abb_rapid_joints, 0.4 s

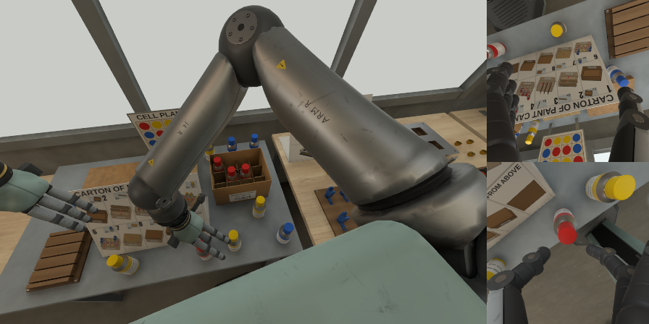R joints 109 -12 -123 111 -52 10 -21, 325 62 204, -6 -7 -100, -64 -76 9, 45, tips 0 -32 144, 23 100 131, 0 31 147, -23 102 129. L joints 135 60 -131 121 -80 19 25, 439 342 374, -1 0 -100, 50 86 -1, 126, tips 0 76 145, 23 -74 147, 0 -74 147, -23 -74 147. Torso joints 864. Base. Camera 125 -21 803, 57 -21 -79, -34 -94 0
T_ROB_R: MoveAbsJ [109.0,-12.0,-122.5,110.9,-51.6,10.3,-20.9], vmax, fine, tool0;
T_ROB_R: g_MoveTo 45.4;
T_ROB_R: Set_thumb [0.0,-31.8,144.4];
T_ROB_R: Set_index [23.0,100.2,131.4];
T_ROB_R: Set_middle [0.0,31.3,146.5];
T_ROB_R: Set_ring [-23.0,102.3,129.5];
T_ROB_L: MoveAbsJ [135.1,59.6,-130.5,120.7,-79.5,18.6,24.6], vmax, fine, tool0;
T_ROB_L: g_MoveTo 126.1;
T_ROB_L: Set_thumb [0.0,75.7,144.9];
T_ROB_L: Set_index [23.0,-74.0,146.6];
T_ROB_L: Set_middle [0.0,-74.0,146.5];
T_ROB_L: Set_ring [-23.0,-74.0,146.5];
Set_torso [864.1];
Set_base [0.0,0.0,0.0];

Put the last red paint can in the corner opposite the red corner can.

T_ROB_R: MoveAbsJ [107.9,-12.2,-122.9,110.7,-51.6,9.1,-22.5], vmax, fine, tool0;
T_ROB_R: g_MoveTo 45.5;
T_ROB_R: Set_thumb [0.0,-32.0,144.4];
T_ROB_R: Set_index [23.0,102.8,128.9];
T_ROB_R: Set_middle [0.0,31.4,146.5];
T_ROB_R: Set_ring [-23.0,101.7,130.5];
T_ROB_L: MoveAbsJ [135.2,59.7,-130.6,120.7,-79.6,18.6,24.6], vmax, fine, tool0;
Set_base [0.0,-0.1,0.0];
